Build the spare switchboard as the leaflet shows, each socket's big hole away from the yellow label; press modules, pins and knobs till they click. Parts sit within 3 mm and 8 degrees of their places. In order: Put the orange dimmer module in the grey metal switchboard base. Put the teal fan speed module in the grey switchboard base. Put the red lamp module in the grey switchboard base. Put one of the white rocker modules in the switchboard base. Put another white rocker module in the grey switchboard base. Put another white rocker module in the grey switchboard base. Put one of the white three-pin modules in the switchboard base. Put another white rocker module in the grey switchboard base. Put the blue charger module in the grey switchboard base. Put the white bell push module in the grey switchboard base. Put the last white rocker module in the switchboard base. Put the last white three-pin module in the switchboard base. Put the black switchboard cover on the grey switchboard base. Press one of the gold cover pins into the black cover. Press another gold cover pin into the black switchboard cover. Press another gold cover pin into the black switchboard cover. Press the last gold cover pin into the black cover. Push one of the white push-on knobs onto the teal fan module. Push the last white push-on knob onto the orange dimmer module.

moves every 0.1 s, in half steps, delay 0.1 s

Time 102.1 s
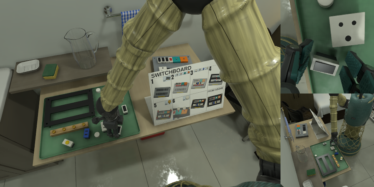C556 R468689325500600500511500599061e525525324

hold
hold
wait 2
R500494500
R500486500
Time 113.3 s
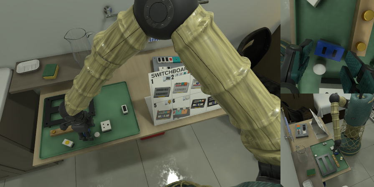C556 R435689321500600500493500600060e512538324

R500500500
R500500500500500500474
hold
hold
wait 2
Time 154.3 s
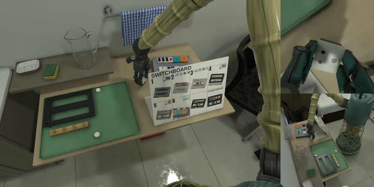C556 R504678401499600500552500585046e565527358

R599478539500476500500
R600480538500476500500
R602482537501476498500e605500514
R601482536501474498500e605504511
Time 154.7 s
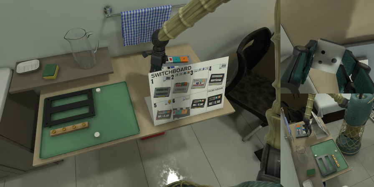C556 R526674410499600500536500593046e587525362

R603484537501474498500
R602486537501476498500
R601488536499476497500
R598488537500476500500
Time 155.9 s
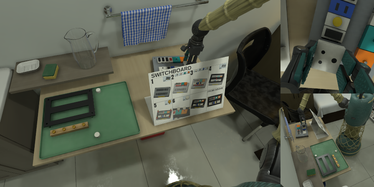C556 R577674429500600500494500600046e621526362

R502516501
R499510497
R497504496
R496500498
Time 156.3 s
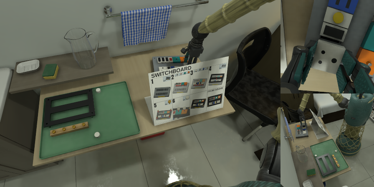C556 R578678429500600500494500600046e620528364

hold
R501500498
hold
hold
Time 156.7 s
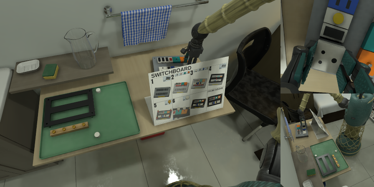C556 R578678429500600500494500600046e619528365

hold
R498498499
R496500498
R496504498
R498508499
R498508499
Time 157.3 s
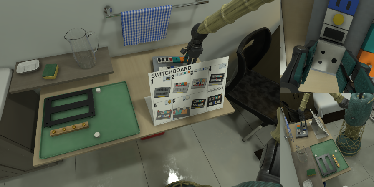C556 R577679429500600500494500600046e619528365

R499508497
R501508498
R501508498
R500508500
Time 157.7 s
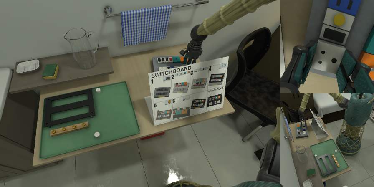C556 R577681429500600500494500600046e618530366

R500510500
R500512500
R500514500
R500512500
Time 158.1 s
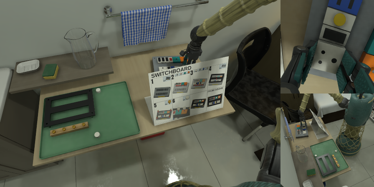C556 R577683429500600500494500600046e618531367

R501512498
R501516498
R500520500
R500520500
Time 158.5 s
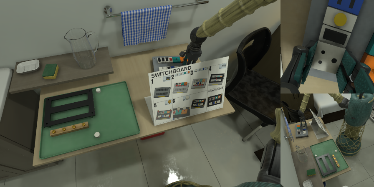C556 R577684429500600500494500600046e617531368

hold
hold
R500506500
R500502500500498500511
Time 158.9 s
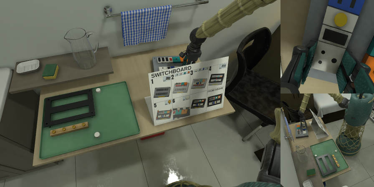C556 R577685429500600500494500600046e617532368

R500500500
hold
R501498498
hold
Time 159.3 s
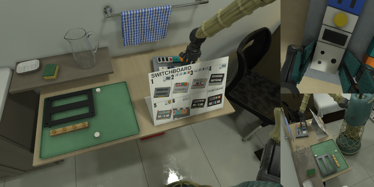C556 R577685429501600500493500600057e617532368

R501494498
R499486497
R493466496
R483450494500500500495
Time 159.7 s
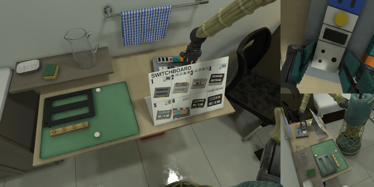C556 R577684429500600500493500600058e617531367

R463444485
R441448474500498500500
R420466468500496500500
R405482462
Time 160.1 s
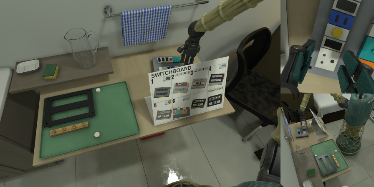C556 R569673426500600501492499600053e615524362

R397494460498496499500
R395498460
R398498459499496502500
R396498458
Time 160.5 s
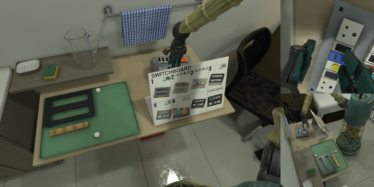C556 R548671418501600500490500599052e599521360

R396498458501496503500
R393500459e432504492
R393500459500496500500e432508492
R395498460e429508489
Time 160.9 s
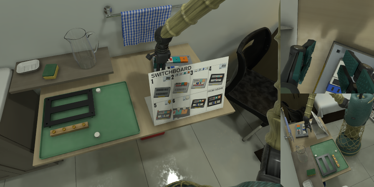C556 R525671409500600500487500599053e583521357

R397498461499496502500e431508485
R397498461e431510485
R397498461499498502500e431512485
R395500460501496503500e430514482
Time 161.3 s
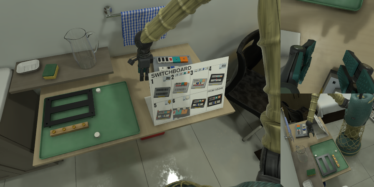C556 R502671400501600500485500599052e567523354

R395500460502496501500e431516481
R395498460500496500500e431518481
R395498460
R395500460499496502500
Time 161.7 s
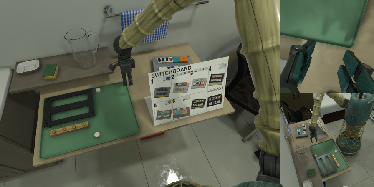C556 R479670391501600500482500598052e551526349

R397500461
R397500461501496503500
R397500461
R395500460502496501500
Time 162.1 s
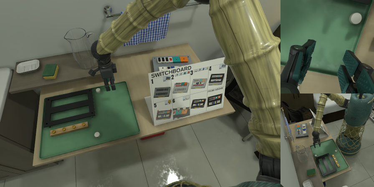C556 R456671382501600500479500598052e536532344

R395500460500496500500
R395498460
R397500461501498503500
R397500461501496503500
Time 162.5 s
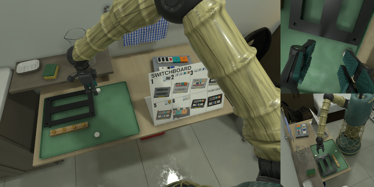C556 R432670373501600500477500597053e521540337

R397502461499496502500
R397506463500496500500
R412520466
R429534472501498503500
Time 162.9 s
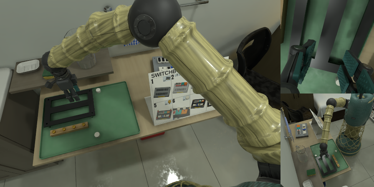C556 R410671364501600500474500597052e507551331

R455544483501498503500
R477544493
R491532495
R497518496501498503500
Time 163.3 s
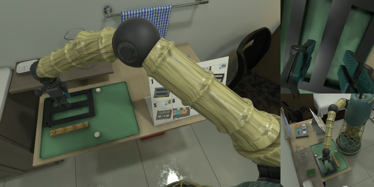C556 R399680360501600500473500596053e499563328

hold
R501502503
R501500503
hold
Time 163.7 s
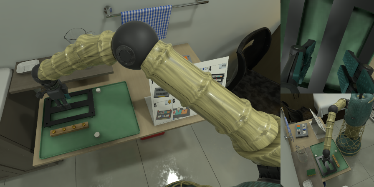C556 R398682360500600500472500596053e498564328

hold
R500502500
R502510501
R502522501
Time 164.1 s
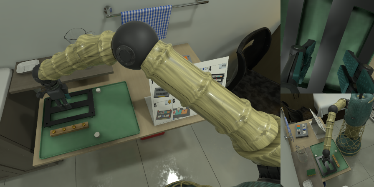C556 R398683360500600500472500596052e498564328

R500530500
R500532500
R500530500
R500518500
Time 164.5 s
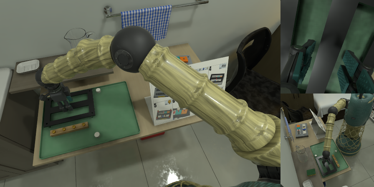C556 R398689360500600500472500596052e497568329

R500508500
R500502500
hold
R500500500500500500480
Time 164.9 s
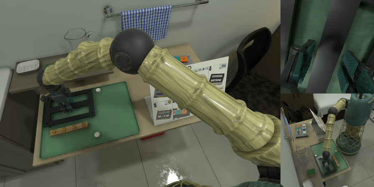C556 R398691360499600500472500596053e496570329

hold
hold
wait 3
R500496500
R500490500
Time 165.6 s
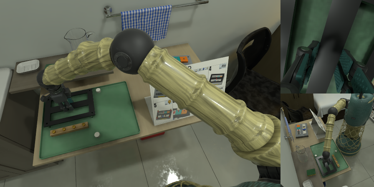C556 R398691360500600500472500596039e496570329

R501476498
R503460499
R508442502500502500500
R518432505
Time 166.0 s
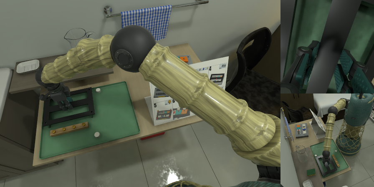C556 R399687360499600500472500596039e497566329

R535430511498502499500
R553434516
R570446522501504498500
R586460526501504498500
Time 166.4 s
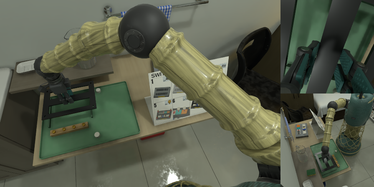C556 R406672363499600500474500596039e505553330

R597474530498504499500
R603482535498504499500
R607488537499504497500
R607490537501504498500
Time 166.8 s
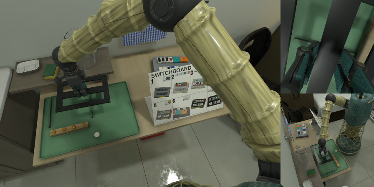C556 R426666369499600500477500597039e519539334

R606490539501504498500
R605488540498504499500
R603490544498504499500
R602492546501504498500
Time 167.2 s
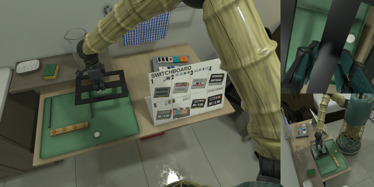C556 R449664378499600500480500598039e534529340

R601492548501504498500
R598494550
R596496554501504498500e570490534
R596498558e570492534
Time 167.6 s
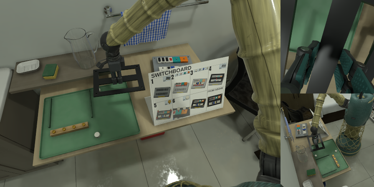C556 R471663389499600500482500598039e549524346

R596500558498504499500e566494529
R594502557500504500500e564498528
R594506557501504498500
R594506557501504498500
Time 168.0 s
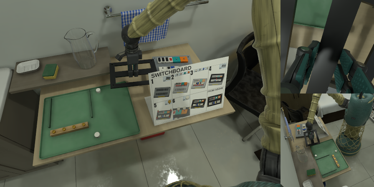C556 R492663402499600500485500599039e565522353

R594508557500504500500
R595510556500504500500
R597512556501504498500
R595510556501504498500
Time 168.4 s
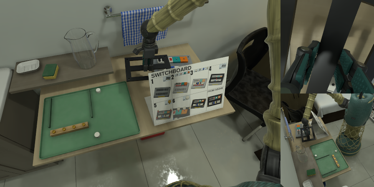C556 R513665414499600500488500599039e580524359

R593512552501504498500
R591512551
R585512548501504498500
R578512545
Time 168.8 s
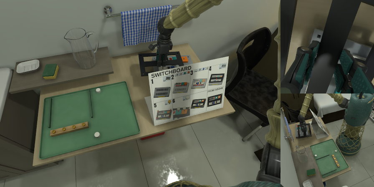C556 R534668427500600500490500600039e593526364

R570512538500502500500
R559516530500502500500
R546520524
R533520519503502499500
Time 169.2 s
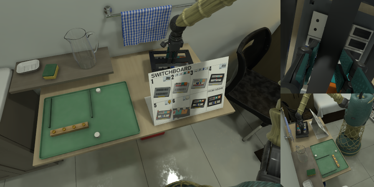C556 R550672435500600499493501600039e603530368

R523520512
R512518506
R506514501
R503510499
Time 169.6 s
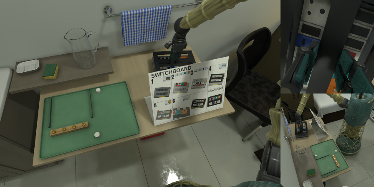C556 R555677439500600500493500600039e605533370

R501504498
R498500499
hold
hold
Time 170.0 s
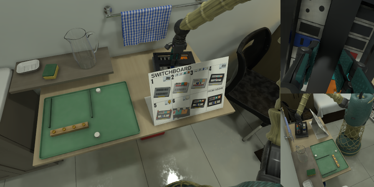C556 R556679439500600500493500600039e605534371

hold
hold
hold
R499496497
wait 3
R498500499
R496502498
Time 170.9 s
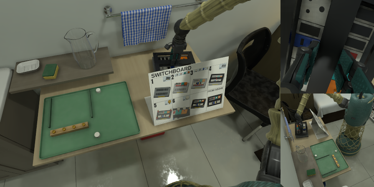C556 R556679439500600500493500600039e605534371

R496504498
R499504497
R501502498
R501502498
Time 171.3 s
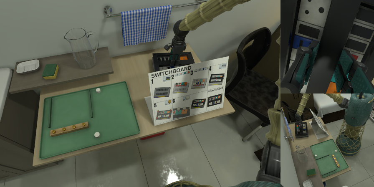C556 R555680439500600500493500600039e604535371

R498504499
R498504499
R501504498
R501502498
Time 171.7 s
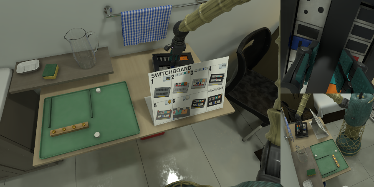C556 R555681439500600500493500600039e604536372

R501502498
R499502497
R499504497
R500504500
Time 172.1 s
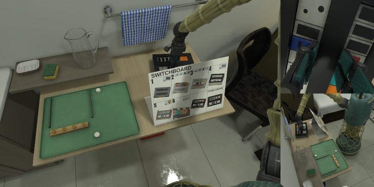C556 R555682439500600500493500600039e604536372

R501498498
hold
R500498500
hold
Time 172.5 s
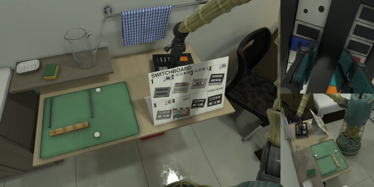C556 R555682439500600501493499600039e603536372

hold
hold
R498498499500500500510
R498498499500500500507
hold
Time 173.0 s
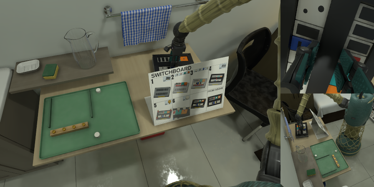C556 R555682439500600500493500600046e603536372

hold
hold
hold
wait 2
R501496498500500500483
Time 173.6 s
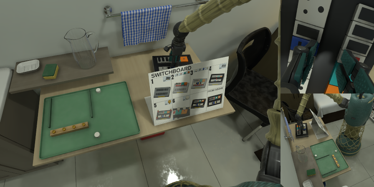C556 R555682439500600501493499600046e603536372

R499488497
R490472493
R479458485500498500500
R459452470
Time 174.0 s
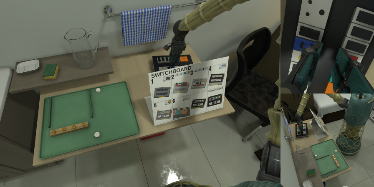C556 R554678438500600501493499600029e604534371

R439456457500498500500
R422472446
R412488439500496500500
R409496436
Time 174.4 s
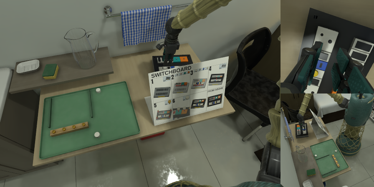C556 R540671428500600501492499600029e597527365

R408498435498498499500
R408498435498498499500
R408498435
R409500436499496502500
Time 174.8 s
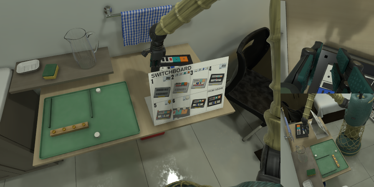C556 R519671414501600500490500599029e581524360

R407498436
R407498436
R408498437500498500500
R408498435500496500500
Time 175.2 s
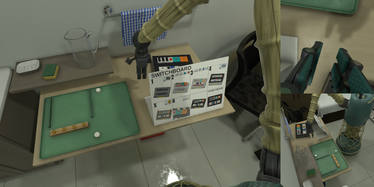C556 R499671400500600500488500599029e566523354

R408498437
R408500437499498502500
R408498437
R407498436499498502500
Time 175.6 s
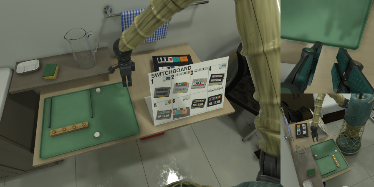C556 R479671386500600500486500599029e551524346

R408498435500496500500
R408500437
R408500435499498502500
R407498436499498502500
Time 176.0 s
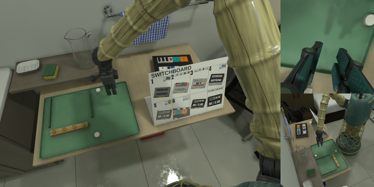C556 R458671372501600500484500599029e536526338

R408498437499498502500
R407500436500496500500
R408500437
R407500436501498503500
